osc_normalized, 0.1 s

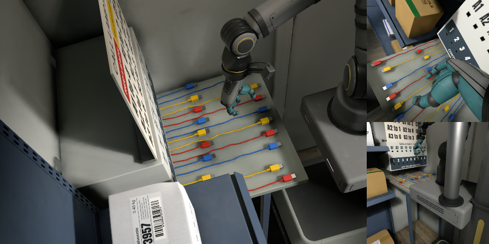R 362 -46 1067, -43 -8 -90, 84 32 -43, 31, tips 13 9 105, 13 68 105, 5 36 63. Base. Camera 509 484 1883, 2 -55 -84, -96 23 -17

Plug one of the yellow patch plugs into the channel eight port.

[0.071, 0.078, -0.069, 0.056, -0.016, 0.171, 0.59, 0.000, 0.010, 0.000, 0.000, 0.007, 0.000, 0.000, 0.000, 0.000, 0.000, 0.000, 0.000]
